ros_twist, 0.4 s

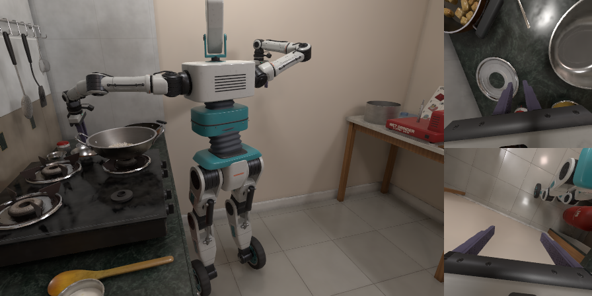R 295 -441 296, 0 0 -100, 0 100 0, 128. L 499 611 76, 24 -9 -97, -90 36 -26, 28. Base. Camera -1088 651 545, 80 -47 -36, -51 -86 -2

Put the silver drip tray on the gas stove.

right_twist: {linear: {x: 0.000, y: 0.000, z: 0.000}, angular: {x: 0.00, y: 0.00, z: 0.00}}
right_gripper: {position: 0.128}
left_twist: {linear: {x: 0.009, y: -0.001, z: -0.039}, angular: {x: 0.00, y: 0.00, z: 0.00}}
left_gripper: {position: 0.028}
cmd_vel: {linear: {x: 0.000, y: 0.000}, angular: {z: 0.000}}
